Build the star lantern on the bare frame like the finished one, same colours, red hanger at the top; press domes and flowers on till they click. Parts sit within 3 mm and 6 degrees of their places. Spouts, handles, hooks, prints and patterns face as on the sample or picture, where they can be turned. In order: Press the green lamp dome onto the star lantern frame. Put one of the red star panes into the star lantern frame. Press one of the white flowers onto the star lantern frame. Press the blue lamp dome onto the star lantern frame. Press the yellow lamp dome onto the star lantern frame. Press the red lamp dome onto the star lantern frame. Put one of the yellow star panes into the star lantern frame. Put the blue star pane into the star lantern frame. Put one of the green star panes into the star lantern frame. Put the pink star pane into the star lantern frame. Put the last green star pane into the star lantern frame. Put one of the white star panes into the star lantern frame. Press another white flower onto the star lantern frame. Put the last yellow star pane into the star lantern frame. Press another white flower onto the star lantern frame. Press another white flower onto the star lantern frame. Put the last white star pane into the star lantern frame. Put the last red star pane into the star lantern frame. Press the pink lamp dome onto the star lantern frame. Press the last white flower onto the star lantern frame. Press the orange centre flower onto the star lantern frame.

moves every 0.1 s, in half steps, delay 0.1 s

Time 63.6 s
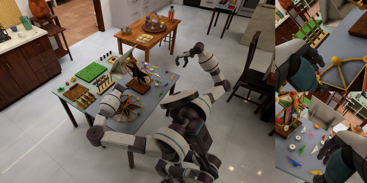C546 R609750586500600499422500562042t521527653i534589655m509589654e700774529 L448799524497600505549506413050t521477653i534407655m509407655e427754388

L475482386498494499500e487490391
L473476387498492499500e493486392
L473480387498492499500e498490388
L473474387498494499500e504486386
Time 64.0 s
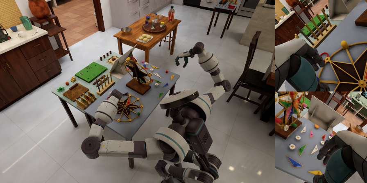C546 R609751586500600499422500562042t521527653i534589655m509589654e700774529 L443795501497600504554505416050t521477653i534407655m509407655e426752365

L475474386498494499500e509488391
L475474388498494499500e514490392
L473474389498494499500e520490392
L473470389497494497500e526488390
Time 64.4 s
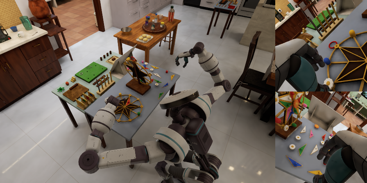C546 R609751586500600499422500562042t521527653i534589655m509589654e700774530 L438789478497600504557505418050t521477653i534407655m509407655e429750342

L475468386497492497500e532488390
L475468386498492499500e539486391
L475468388498494499500
L475468388498494499500
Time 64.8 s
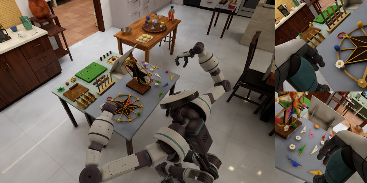C546 R609751586500600499422500562042t521527653i534589655m509589654e700774530 L433783455498600503561504421050t521477653i534407655m509407655e436748319

L475468388498494499500
L475468388498492499500
L477468388499492498500
L477470388499492498500
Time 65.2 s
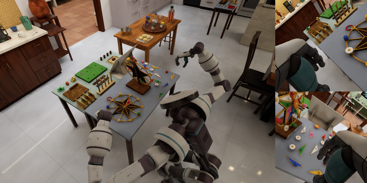C546 R609751586500600499422500562042t521527653i534589655m509589654e700774529 L429776432498600502565503424050t521477653i534407655m509407655e449748298

L479470387498494499500
L480470389498494501500
L480472389500492500500
L481472387500492500500
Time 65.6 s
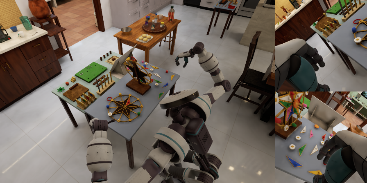C546 R609751586500600499422500562042t521527653i534589655m509589654e700774530 L424770409498600502568503427050t521477653i534407655m509407655e465749280

L483470386500492500500e580512431
L483470386498492501500
L481472387500490500500
L483474386499490498500
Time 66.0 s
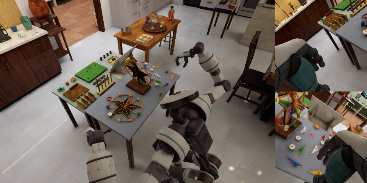C546 R609751586500600499422500562042t521527653i534589655m509589654e700774529 L421764385497600502573504431050t521477653i534407655m509407655e482752267

L486472387499492498500e570516461
L486472387498492501500e565520466
L485474392498492501500e562520469
L487478408500492500500e548512480
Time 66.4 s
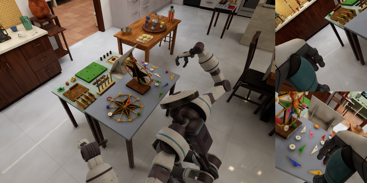C546 R609751586500600499422500562042t521527653i534589655m509589654e700774529 L418759362497600502577504436050t521477653i534407655m509407655e497755259

L490484432
L495490462
L498498486498498501500
hold
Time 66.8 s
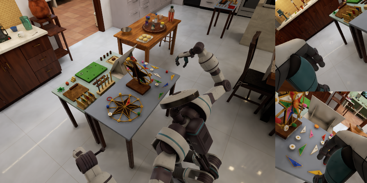C546 R609751586500600499422500562042t521527653i534589655m509589654e700774529 L417756353497600503578504438050t521477653i534407655m509407655e502757257

hold
hold
R500496500 L499496498e504486499
R500488500e493500506 L499488498e513466494
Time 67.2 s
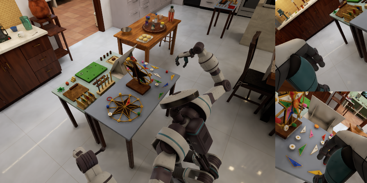C546 R609751586500600499422500562042t521527653i534589655m509589654e700774529 L417756353497600502578504438050t521477653i534407655m509407655e502756257

R502478499e490494509 L500478500e518446490
R502470499e490484509 L501468502e520434490
R502462499e490476509 L502462499e519430492
R500454500e491468511 L502452499e515428494
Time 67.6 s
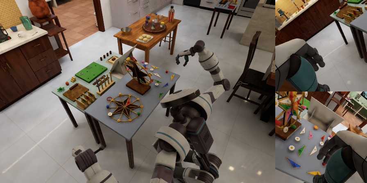C546 R610745586500600499422500562042t521527653i534589655m509589654e698771532 L417750353497600502578504438050t521477653i534407655m509407655e505743255

R500452500e492466509 L500454500e513434494
R500454500500500500500e492466509 L500454500e509438495
R500456500e495466506 L499456498501500502500e509442495
R500458500e497464503 L499458498e509442495
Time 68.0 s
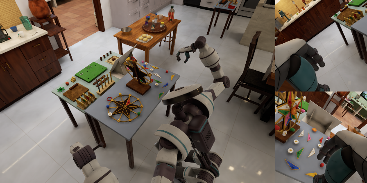C546 R610735586499600499422500562042t521527653i534589655m509589654e696763533 L417740353497600502578504438050t521477653i534407655m509407655e507730254

R500454500e497460503 L500454500e507440496
R500452500e497458503 L500452500e507438496
R500452500e497458503 L500452500e505440496
R500454500e497460503 L500454500e505442496
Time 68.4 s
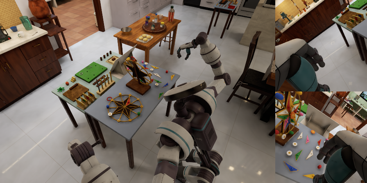C546 R610725586500600499422500562042t521527653i534589655m509589654e695755534 L417730352496600502578504438050t521477653i534407655m509407655e509718254

R499448498501500502500e497456503 L500450500e506440498
R500454500e499460502 L500454500e506446498
R500462500e499466502 L500462500e503456497
R500464500e496468501 L500464500e503458497
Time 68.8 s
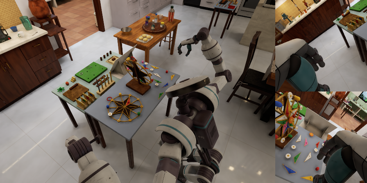C546 R610716586499600499422499562042t521527653i534589655m509589654e695747535 L417721352496600502578504438050t521477653i534407655m509407655e509707253

R500456500e496460501 L500456500e505450496
R502456499e498460501 L500456500e505446496
R502458499502500499500e500460500 L500458500e505450496
R502460499e498464501 L502458499502500501500e505456496
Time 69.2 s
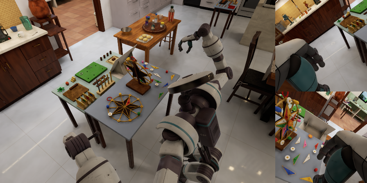C546 R610707586499600500422499562042t521527653i534589655m509589654e694739535 L417713353496600502578504438050t521477653i534407655m509407655e510697253

R500460500e500462500 L502458499e505454494
R500454500e500456500 L500454500e503448495
R500452500e500454500 L500454500e501444496
R502452499e499454498 L499452498e501444496
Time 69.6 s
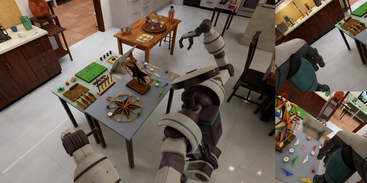C546 R610698586499600500422499562042t521527653i534589655m509589654e694730535 L417703353496600503578506438050t521477653i534407655m509407655e510686252

R502452499e501454498 L499452498e501444496
R499454498e503454497 L500456500e501446496
R499460498e503458497 L502462501e498452494
R500460500e505458494 L501460502e498450494
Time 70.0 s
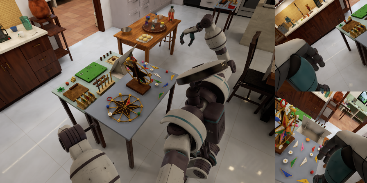C546 R610689586499600500422499562042t521527653i534589655m509589654e694720535 L418694352496600503578505438050t521477653i534407655m509407655e510676251

R501462502e505458494 L500462500e498450494
R499470502e506460492 L498470501e496454495
R498482501e506470492 L498482501498500499500e494462495
R496492501498500499500e501484496 L496492501e496470499
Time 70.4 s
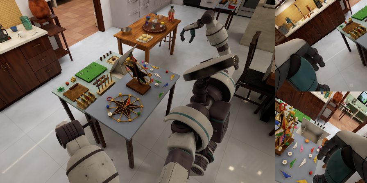C546 R610682586499600500422499562042t521527653i534589655m509589654e696712533 L417688352496600503578505438050t521477653i534407655m509407655e509666250

R497504503e494498502 L497504503e498482501
L499502502500500500500e502492499
L501498502
hold
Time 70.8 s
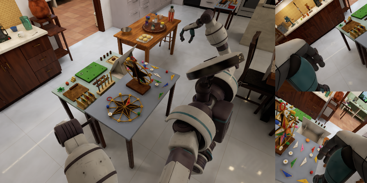C546 R609683587500600499422501562042t521527653i534589655m509589654e695712533 L417689353497600502578503438050t521477653i534407655m509407655e509664250

hold
R497516509
R490542524
R486572537
